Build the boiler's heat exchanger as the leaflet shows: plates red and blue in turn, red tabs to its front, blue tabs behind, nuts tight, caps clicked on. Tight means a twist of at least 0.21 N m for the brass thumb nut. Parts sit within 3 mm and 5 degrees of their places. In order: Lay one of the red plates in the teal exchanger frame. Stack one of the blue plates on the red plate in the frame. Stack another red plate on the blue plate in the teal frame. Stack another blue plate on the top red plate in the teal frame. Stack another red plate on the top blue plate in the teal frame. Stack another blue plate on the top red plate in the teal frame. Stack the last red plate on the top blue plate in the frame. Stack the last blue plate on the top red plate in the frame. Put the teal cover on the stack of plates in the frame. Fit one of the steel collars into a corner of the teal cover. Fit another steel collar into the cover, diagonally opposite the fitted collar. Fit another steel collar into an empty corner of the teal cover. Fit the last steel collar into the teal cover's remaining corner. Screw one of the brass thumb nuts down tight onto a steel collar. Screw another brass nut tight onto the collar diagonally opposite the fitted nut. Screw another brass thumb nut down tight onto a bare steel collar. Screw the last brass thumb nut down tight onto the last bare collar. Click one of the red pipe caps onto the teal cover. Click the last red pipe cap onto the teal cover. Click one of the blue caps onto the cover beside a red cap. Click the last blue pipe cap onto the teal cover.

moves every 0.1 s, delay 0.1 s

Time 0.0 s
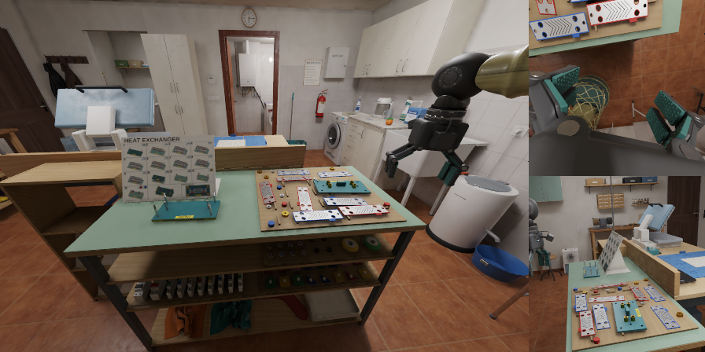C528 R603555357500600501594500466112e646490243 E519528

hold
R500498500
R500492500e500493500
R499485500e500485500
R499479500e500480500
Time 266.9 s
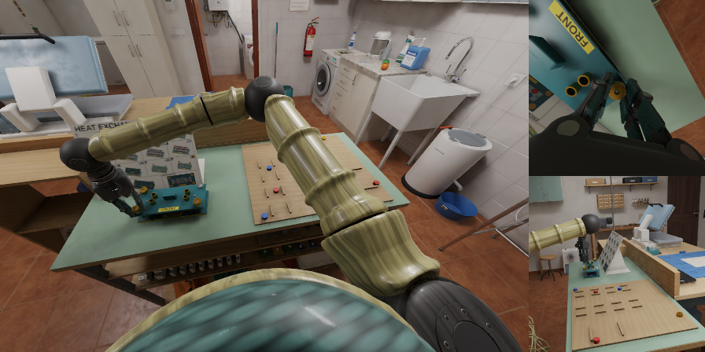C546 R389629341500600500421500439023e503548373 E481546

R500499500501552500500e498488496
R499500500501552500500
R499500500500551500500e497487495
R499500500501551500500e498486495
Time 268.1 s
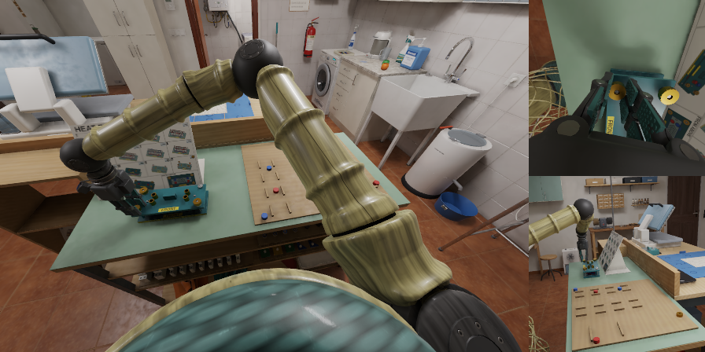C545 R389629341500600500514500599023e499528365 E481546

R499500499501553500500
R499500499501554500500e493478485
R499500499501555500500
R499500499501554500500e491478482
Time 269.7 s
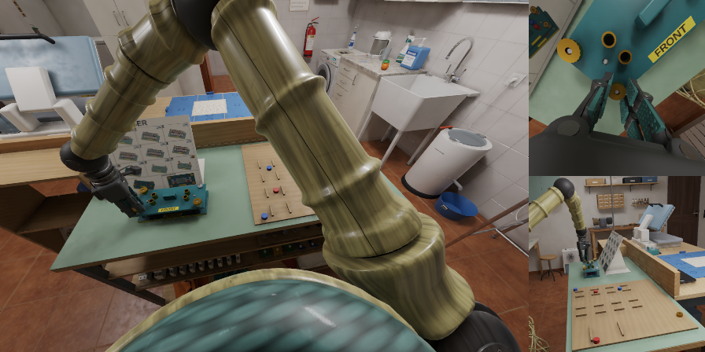C546 R389629341500600500558500419023e487500339 E481546

R500500498500505500500
R499500498500505500500
R499500498500503500500
R499500498500503500500
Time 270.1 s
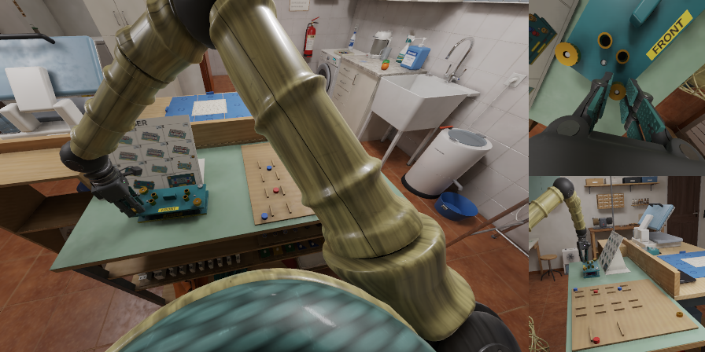C546 R389629341500600501553501415023e486500338 E481546

R500500498500503500500
R500500498500503500500
R500500498499503500500
R500500498499497500510
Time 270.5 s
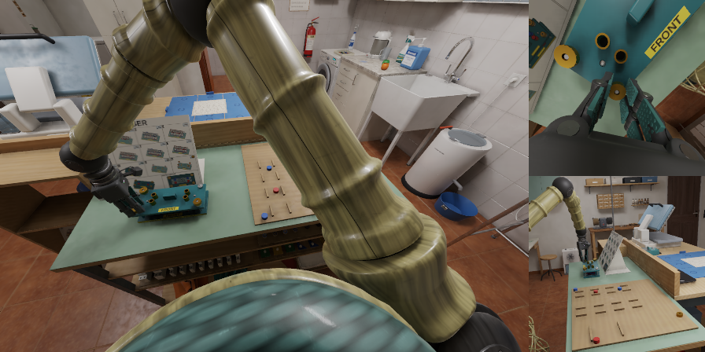C546 R389629341500600501549501413023e486499337 E481546

R500500498499477500508e507511515
R500500499499456500500e513519526
R500500501499448500500e514523529
R500500501500446500500e513524527
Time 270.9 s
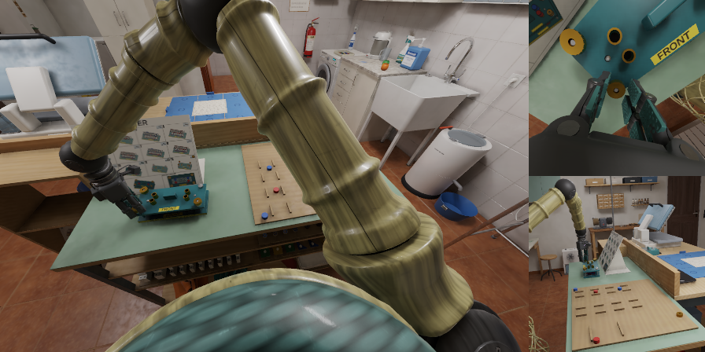C545 R389628341500600500575500434031e489503343 E481546

R500500500500446500500
R500500500499447500500e511523523
R500499501499447500500e510524522
R500500501500447500500e509524519
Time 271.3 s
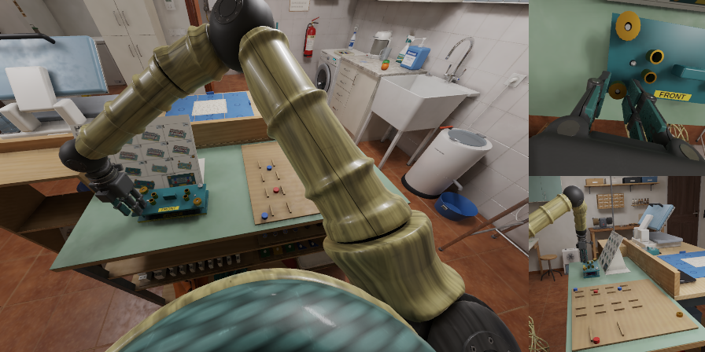C545 R389628341500600500600500510031e494513354 E481546

R500500500500447500500
R500500499500447500500e506522515
R500500499500447500500
R500501500500446500500e505522513
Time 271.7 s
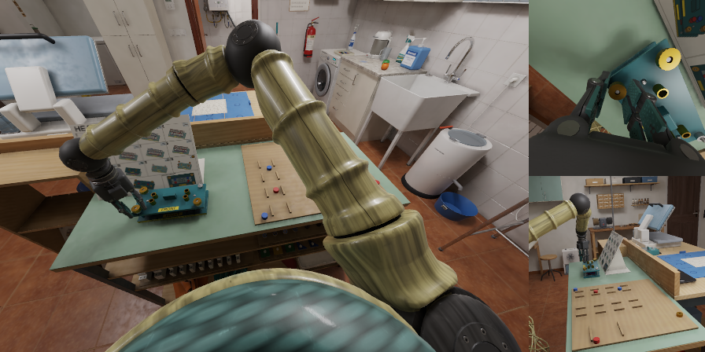C545 R389628341500600500561500579031e498523362 E481546

R500500500500446499500
R500500500499447499500e504520510
R499499500499448500500e505520510
R500501500500452500500e503518508
